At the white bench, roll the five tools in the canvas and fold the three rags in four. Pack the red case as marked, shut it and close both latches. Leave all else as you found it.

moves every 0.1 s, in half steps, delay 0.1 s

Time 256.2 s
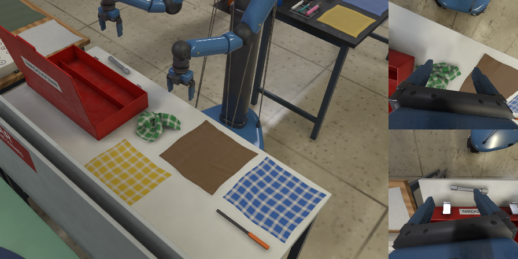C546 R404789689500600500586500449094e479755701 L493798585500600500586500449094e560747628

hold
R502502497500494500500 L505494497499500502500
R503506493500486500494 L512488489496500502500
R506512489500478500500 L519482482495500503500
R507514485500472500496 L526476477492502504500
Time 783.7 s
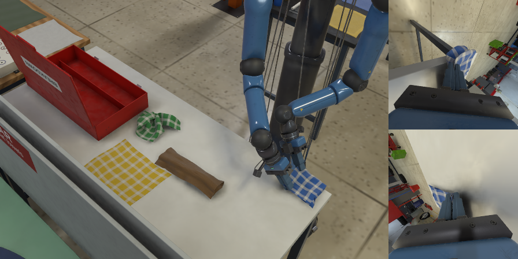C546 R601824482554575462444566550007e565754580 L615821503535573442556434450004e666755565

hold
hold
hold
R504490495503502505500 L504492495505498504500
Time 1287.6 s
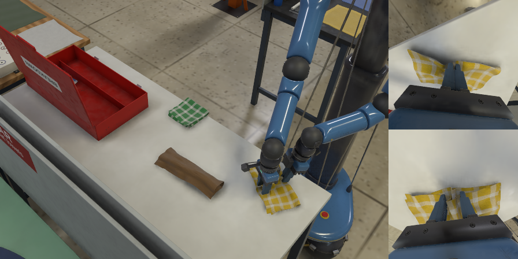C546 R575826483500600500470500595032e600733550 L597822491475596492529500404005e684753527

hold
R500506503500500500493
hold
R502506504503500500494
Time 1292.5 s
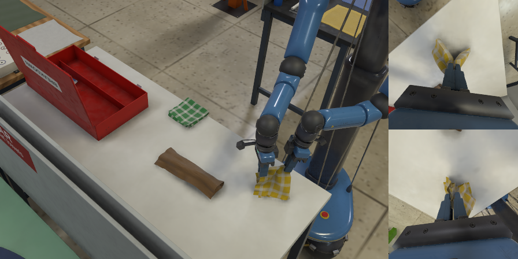C546 R572803483506599491489510599010e601741562 L595801486479597487511489401005e680753525

R498476509492524501500 L497476490493524499500
R498472512490528500500 L497472488490528500500
R498470512490530500500 L497470485490530500500
R498472509490530500500 L497472485492532501500
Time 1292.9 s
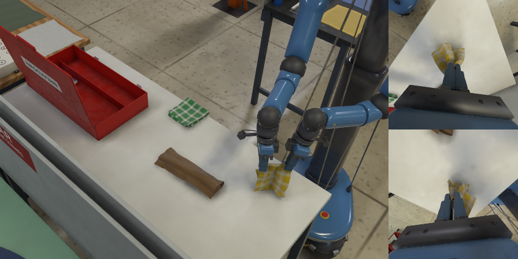C546 R571797485503598483509517598010e603744567 L594795484477596486491483402005e680752524

R499478507492530501500 L494478485492532501500
R499484507493532502500 L492484484492530504500
R501486506493532502500 L491486483492530504500
R501486506492532504500 L491486483493532502500
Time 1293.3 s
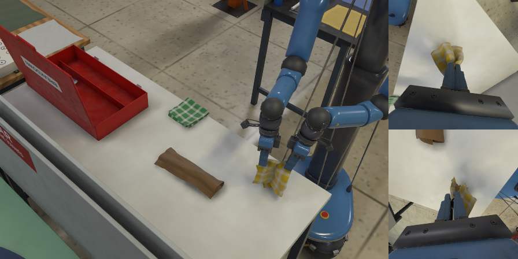C546 R571793487497597477532523592010e605747573 L593791480472595486468477408004e679752523

R501486506493532505500 L490484484493532502500
R499488507495530503500 L492486484495532503500
R501490506496528502500 L491488485495530503500
R501490506497528500500 L491492485496526502500
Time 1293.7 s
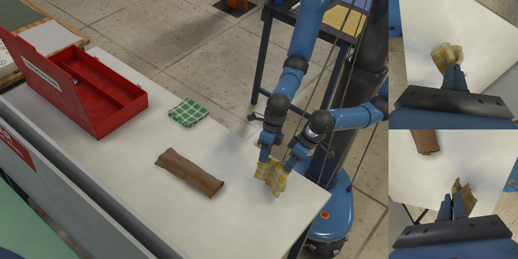C546 R571790488488596473552529580010e608749576 L591788476467594489447472420004e678752521

R503494505499522502500 L493494489499522502500
R502498504500516500500 L495496493500518500500
R500498503500510500500
L498498499500502500500
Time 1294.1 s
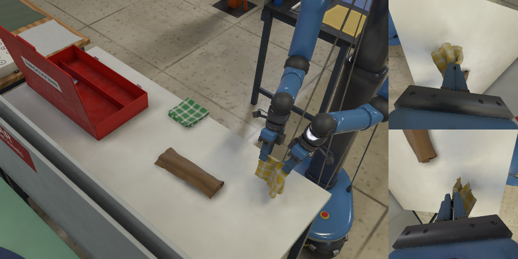C546 R571789489484595475564530571009e609750577 L589787474465593493436471429004e676751519

R502500501
hold
L502500501
hold
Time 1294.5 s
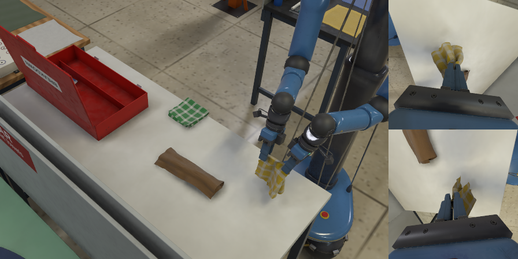C546 R572789489483595475564530571009e609750577 L589787474465593494436471429004e676751519

L502500501
hold
L500500503
hold
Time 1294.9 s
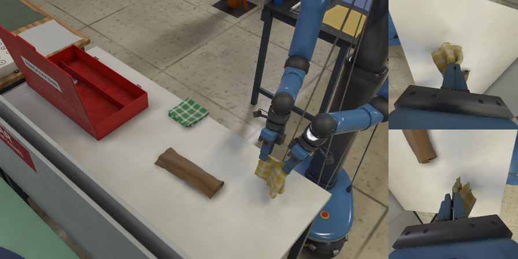C546 R572789489483595475564530571009e609750577 L589787474465593494436471429004e676751519

hold
hold
hold
hold
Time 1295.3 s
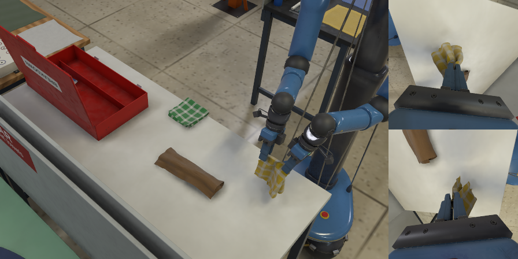C546 R572789489483595475564530571009e609750577 L589787475465593494436471429004e676751519

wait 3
R500500500501500498500 L501498498500500497500
R499500502502500497500 L501498498501500496500
R499500502504500495500 L501500498501500493500
R498500503505500494500 L502500497501500493500
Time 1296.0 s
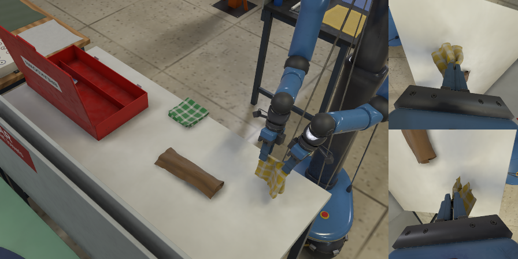C546 R572789489485596475564529571009e609749577 L589787474467594494435472429004e675750518

R498498503505500494500 L502500497501498493500
R496498502504500495500 L502500497501498493500
R498500503502500497500 L502500497501500493500
R500500503504500498500
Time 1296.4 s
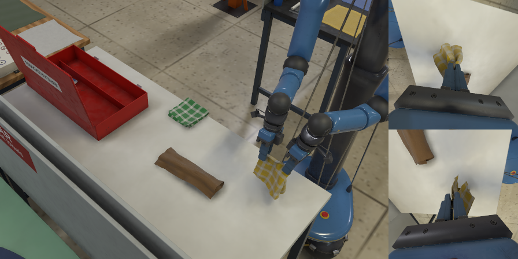C546 R571789490489597479566523572009e607749575 L590787474472596494435476428004e673749517

R499500502 L501500498500500497500
hold
hold
hold
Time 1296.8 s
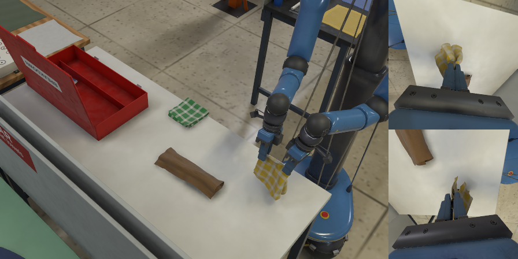C546 R571789490490598480566522572009e607748574 L590787473474597494434478428004e672749517

hold
hold
hold
hold
